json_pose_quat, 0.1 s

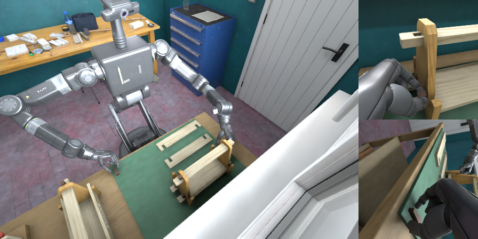R 385 -318 23, 62 3 -79, -5 100 0, 14, tips 15 26 124, 15 67 126, 7 44 74, -10 40 66, -21 39 59. L 650 178 94, 13 -61 -78, -99 -4 -13, 1, tips 16 -34 125, 16 -57 126, 6 -45 63, -10 -42 56, -22 -42 51. Base. Camera 908 -284 880, -52 39 -75, 59 81 1
{"right": {"position": [0.385, -0.318, 0.023], "rotation": [0.326, -0.022, 0.945, 0.007], "gripper": 0.014, "thumb": [0.015, 0.026, 0.124], "index": [0.015, 0.067, 0.126], "middle": [0.007, 0.044, 0.074], "ring": [-0.010, 0.040, 0.066], "little": [-0.021, 0.039, 0.059]}, "left": {"position": [0.650, 0.178, 0.094], "rotation": [0.179, 0.667, -0.669, 0.274], "gripper": 0.001, "thumb": [0.016, -0.034, 0.125], "index": [0.016, -0.057, 0.126], "middle": [0.006, -0.045, 0.063], "ring": [-0.010, -0.042, 0.056], "little": [-0.022, -0.042, 0.051]}, "base": [0.000, 0.000, 0.000]}

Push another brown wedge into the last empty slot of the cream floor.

{"right": {"position": [0.385, -0.318, 0.024], "thumb": [0.015, 0.025, 0.124], "index": [0.015, 0.068, 0.126], "middle": [0.007, 0.044, 0.075], "ring": [-0.010, 0.040, 0.065]}, "left": {"position": [0.657, 0.178, 0.090], "rotation": [0.215, 0.684, -0.658, 0.231], "gripper": 0.000, "thumb": [0.017, -0.045, 0.121], "index": [0.018, -0.045, 0.122], "ring": [-0.011, -0.042, 0.056], "little": [-0.021, -0.042, 0.051]}}
